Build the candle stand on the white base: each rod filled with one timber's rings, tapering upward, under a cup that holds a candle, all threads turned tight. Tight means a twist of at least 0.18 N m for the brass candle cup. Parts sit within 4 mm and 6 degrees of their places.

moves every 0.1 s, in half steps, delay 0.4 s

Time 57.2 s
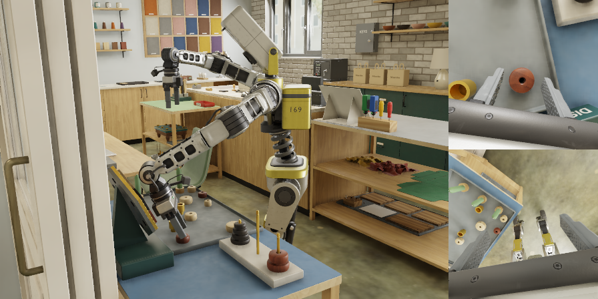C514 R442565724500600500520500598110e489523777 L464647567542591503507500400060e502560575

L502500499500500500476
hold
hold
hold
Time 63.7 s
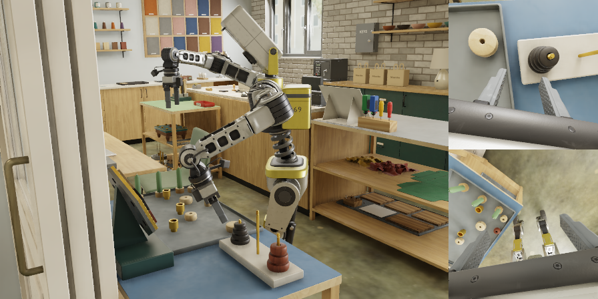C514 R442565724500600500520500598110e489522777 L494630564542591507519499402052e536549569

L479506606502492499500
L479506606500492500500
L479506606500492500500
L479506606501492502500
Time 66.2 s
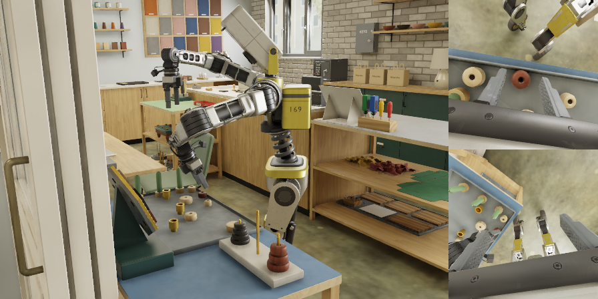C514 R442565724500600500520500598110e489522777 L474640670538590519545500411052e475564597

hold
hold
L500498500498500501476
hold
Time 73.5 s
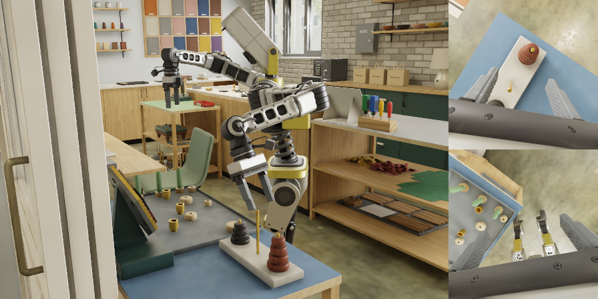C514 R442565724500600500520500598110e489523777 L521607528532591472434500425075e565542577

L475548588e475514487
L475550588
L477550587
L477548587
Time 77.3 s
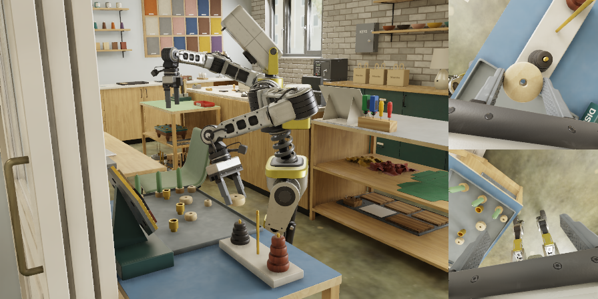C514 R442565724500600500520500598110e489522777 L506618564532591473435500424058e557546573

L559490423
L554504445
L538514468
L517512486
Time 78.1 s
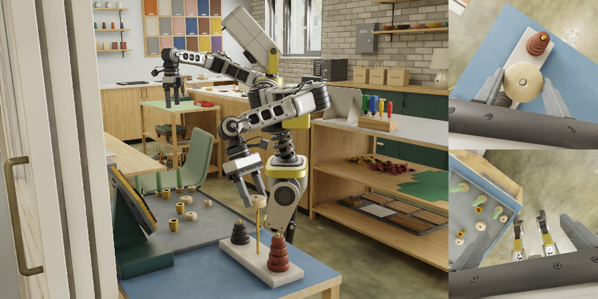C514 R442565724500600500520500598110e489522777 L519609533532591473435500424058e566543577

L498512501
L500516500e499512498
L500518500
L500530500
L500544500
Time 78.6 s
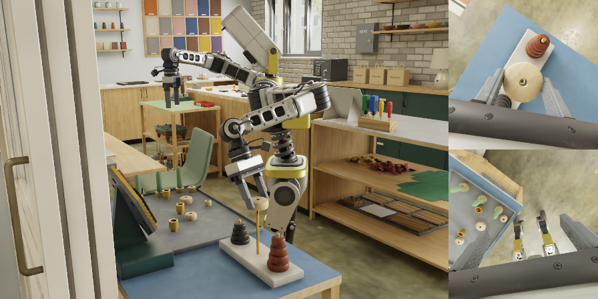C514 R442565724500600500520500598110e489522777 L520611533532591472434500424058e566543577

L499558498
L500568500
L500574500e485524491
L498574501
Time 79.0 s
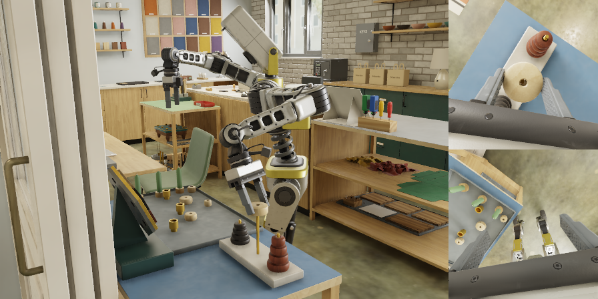C514 R442565724500600500520500598110e489522777 L520615533532591472435500424058e565545577

L498568501
L500560500
L500546500
L500532500500500500515
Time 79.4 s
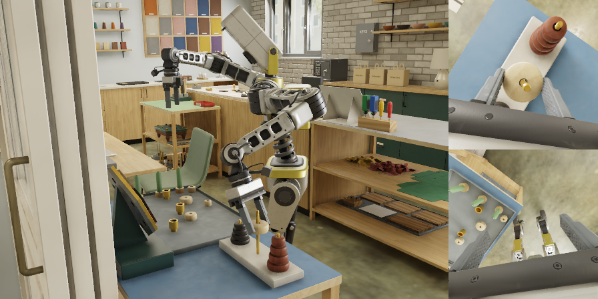C514 R442565724500600500520500598110e489522777 L520629532532591472435500424058e562549575

L500516500
hold
hold
hold
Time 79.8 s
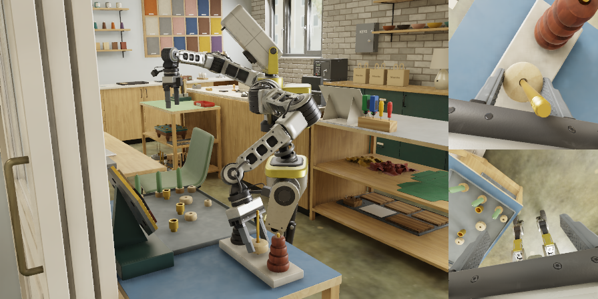C514 R442565724500600500520500598110e489522777 L520643533532591472435500424058e556552573

hold
L495476507e514500505
L488450514
L476430531
L465426553500500500494
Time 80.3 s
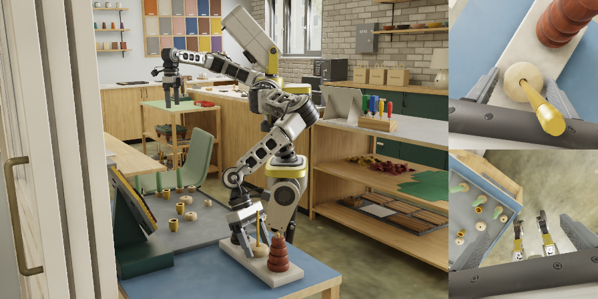C514 R442565724500600500520500598110e489522777 L520645533532591472435500424073e555553573

L457444575
L451470589e485500494
L447492598e470508488
L446504600e455512485
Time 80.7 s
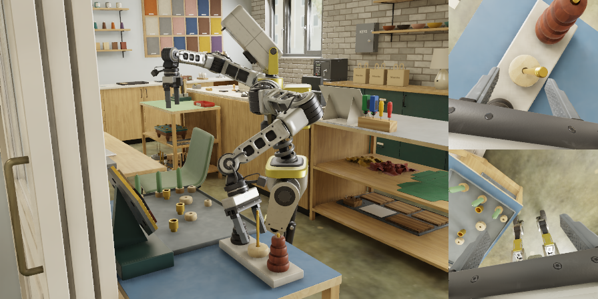C514 R442565724500600500520500598110e489522777 L516633537532591472434500425068e559550574

L449510601e445514482
L449510601e435514482
L449508601e422510485
L450508602e412508488
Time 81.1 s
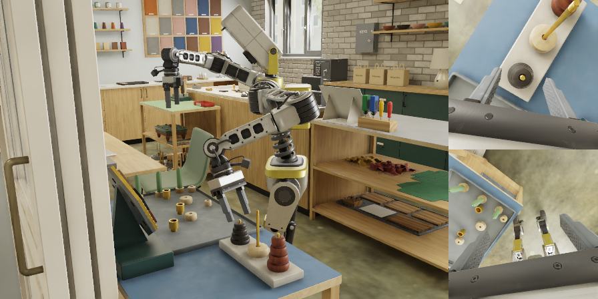C514 R442565724500600500520500598110e489522777 L506628557532591472434500425067e556549573

L449508601e401508494
L449510601e392508501
L449510601
L449508601
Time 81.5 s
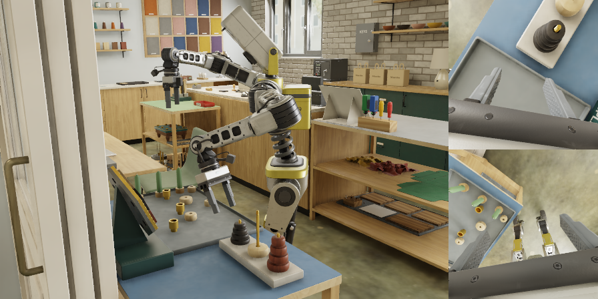C514 R442565724500600500520500598110e489523777 L495629579532590472434500425067e542552569

L449508601
L449508601
L449508601e388504555
L449508601e392502567
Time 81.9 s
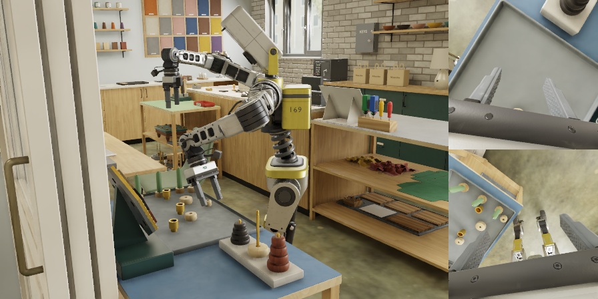C514 R442565724500600500520500598110e489523777 L485631601532590472434500425067e518554570

L449508601
L449510601
L448510599
L453512595
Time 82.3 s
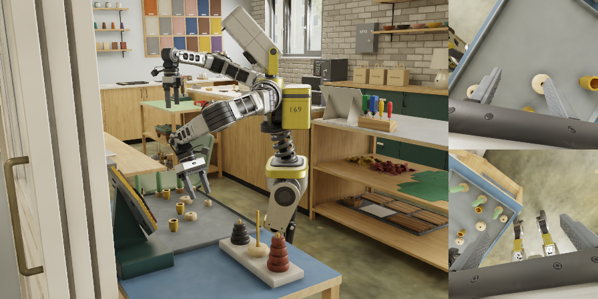C514 R442565724500600500520500598110e489522777 L474633623532590472435500424067e493555579

L464518574
L476522547
L489516521
hold
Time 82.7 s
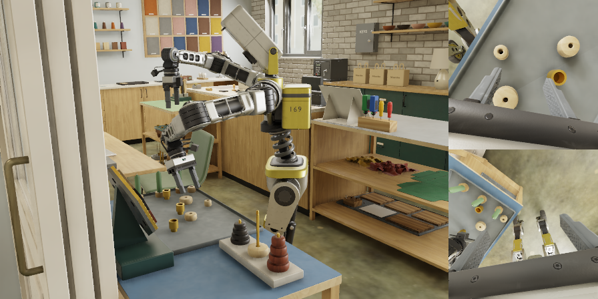C514 R442565724500600500520500598110e489522777 L463635645532590472435500424067e474557597

hold
hold
hold
L500524500e496506508
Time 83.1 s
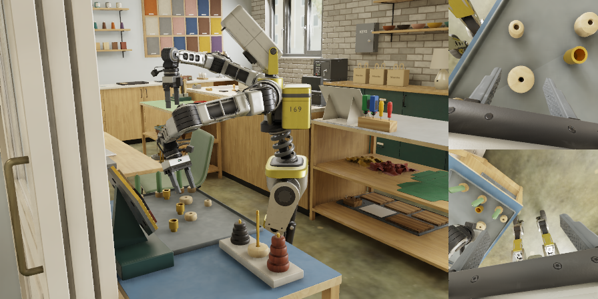C514 R442565724500600500520500598110e489522777 L459639654532590472435500424067e467561608

L500548500e496514511
L499554498
L499544498
L500524500
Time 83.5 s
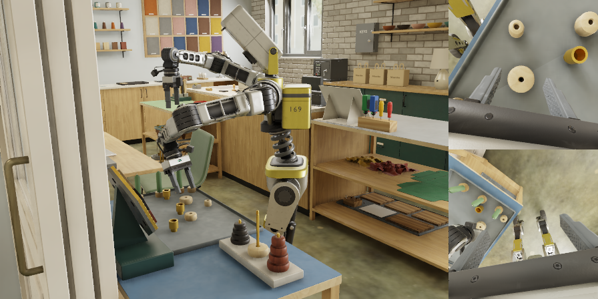C514 R442565724500600500520500598110e489522777 L459639654532591472435500424067e467561607

L500508500
hold
L500500500500500500477
hold
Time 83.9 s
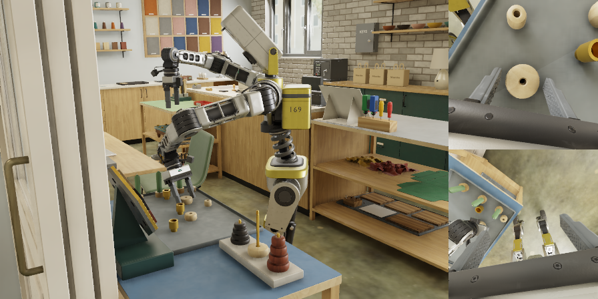C514 R442565724500600500520500598110e489522777 L459650653532590472434500424067e466565610

hold
hold
hold
hold
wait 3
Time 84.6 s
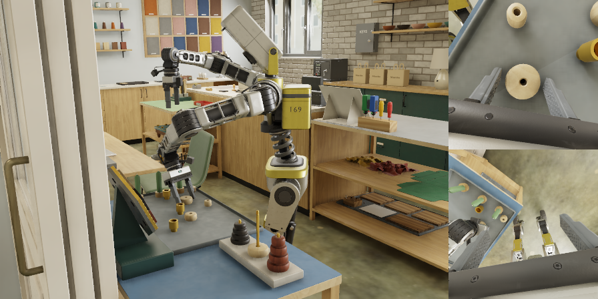C514 R442565724500600500520500598110e489522777 L459650653532590472434500424050e466566610

hold
L505482491500494500500
L514462476500488500500
L527454453500474500500
L541456432500460500500
L547464420500452500500
L549470416500452500500
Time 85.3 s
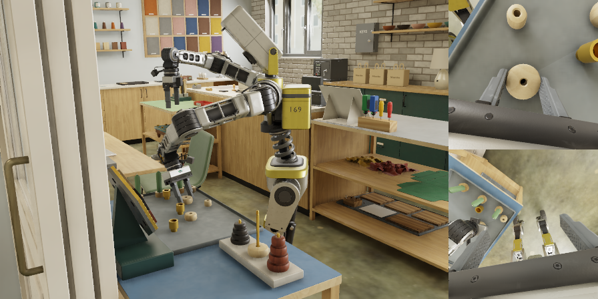C514 R442565724500600500520500598110e489522777 L459648653533590473436500423050e467565609

L550474415499450498500
L549474413499450498500
L547474415500450500500
L547472415500452500500
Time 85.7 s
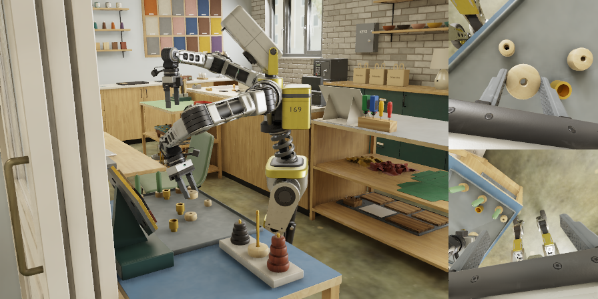C514 R442565724500600500520500598110e489523777 L467639639538591482458500409050e478559592

L547474415499452498500
L547474415500450497500
L545474414500450500500e617492487
L545474414500450500500e612496494
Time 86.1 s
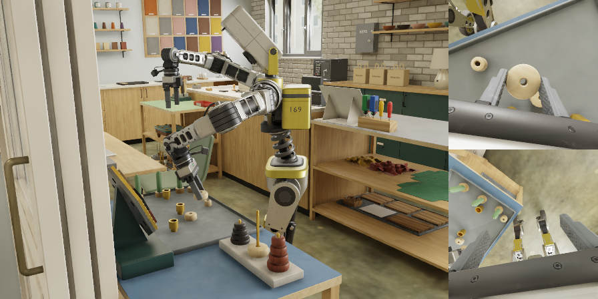C514 R442565724500600500520500598110e489523777 L477633621542591498494500400050e501555575

L545474414499450498500e601498502
L545474414499452498500e590496508
L543474413500452500500e580498514
L543474413500450500500e568500515
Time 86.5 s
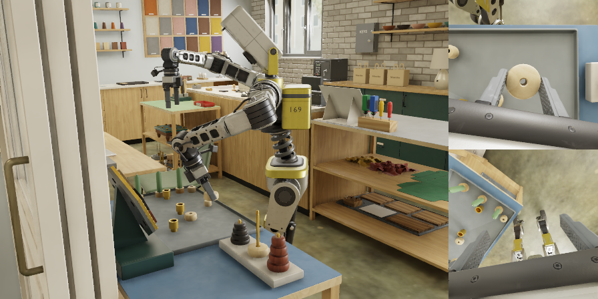C514 R442565724500600500520500598110e489523777 L487628602540591514531500405050e527552569

L543474413499450498500
L543474413499452498500
L543474413500452500500
L542474411500450500500
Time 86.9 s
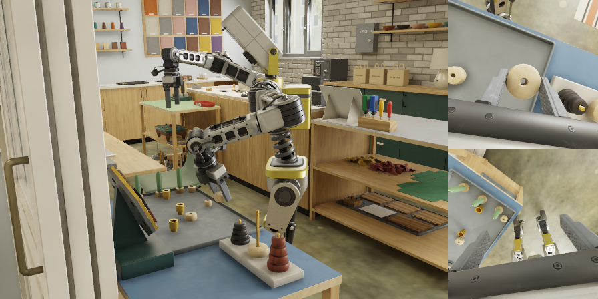C514 R442565724500600500520500598110e489522777 L496622583532591527564501423050e548552570

L542474411499450498500e519502508
L541474412499452498500
L541476412499452498500
L539480416499454498500
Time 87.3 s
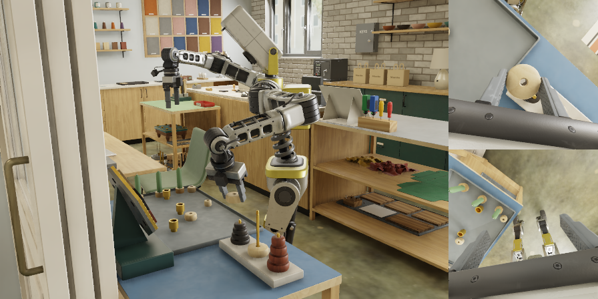C514 R442565724500600500520500598110e489523777 L507615562518590539590501456050e559550574

L529492434498464501500
L520504457498476501500
L508506478499488498500
hold
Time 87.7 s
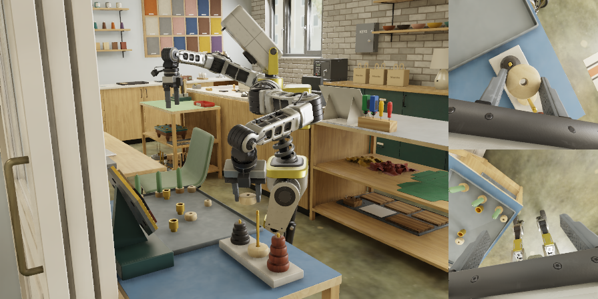C514 R442565724500600500520500598110e489522777 L514610545506590542599500487050e560551574

hold
L500500500
L500502500
L500506500
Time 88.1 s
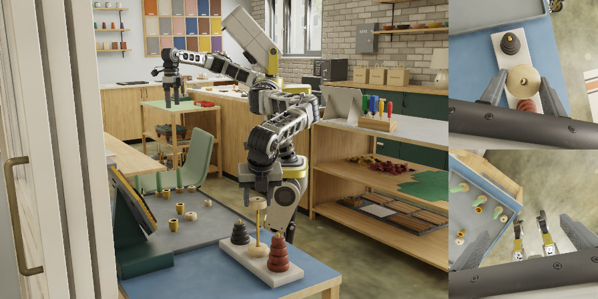C514 R442565724500600500520500598110e489522777 L519610535497591542600500507050e557551573

L500510500
L500514500
L500520500
L500534500
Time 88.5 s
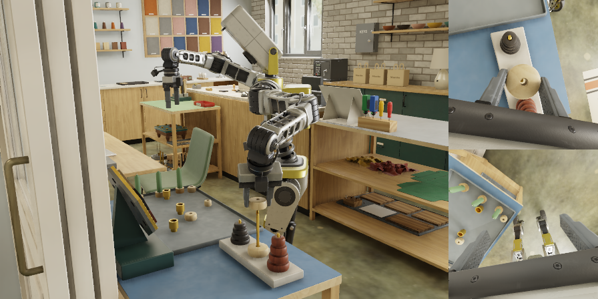C514 R442565724500600500520500598110e489522777 L519610534497591542600500507050e557551573

L499548498
L499562498
L500572500
L500572500
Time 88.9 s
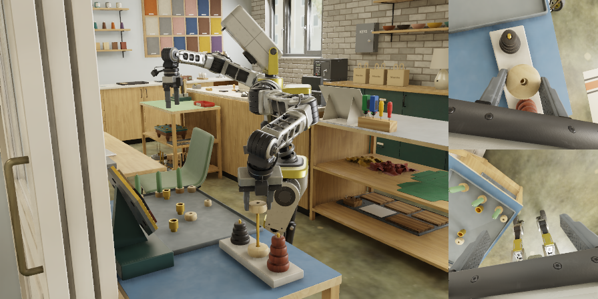C514 R442565724500600500520500598110e489522777 L519613535497591542600500507050e557552573

L500566500
L500552500
L500538500500500500515
L500520500
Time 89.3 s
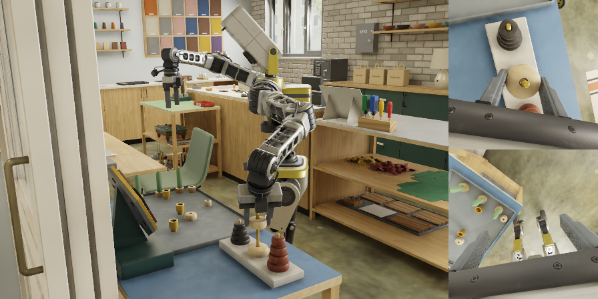C514 R442565724500600500520500598110e489522777 L519628535497590542600500507050e553560572

hold
hold
hold
hold
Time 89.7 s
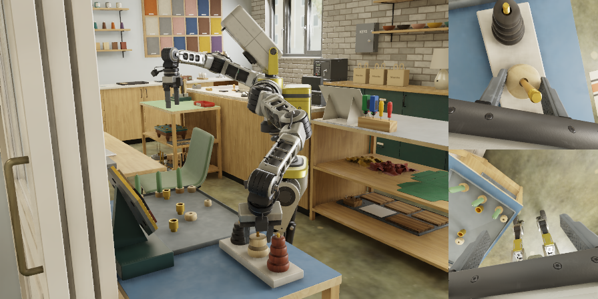C514 R442565724500600500520500598110e489522777 L519639535497590543600500507065e550564572

L500476500
L498450501
L495424507
L490408516
L477410536
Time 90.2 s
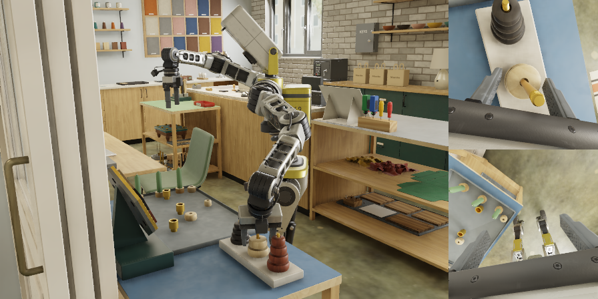C514 R442565724500600500520500598110e489522777 L519639535497591542600500507065e550564572

L464424554500500500495
L450450572
L443476583
L439496588
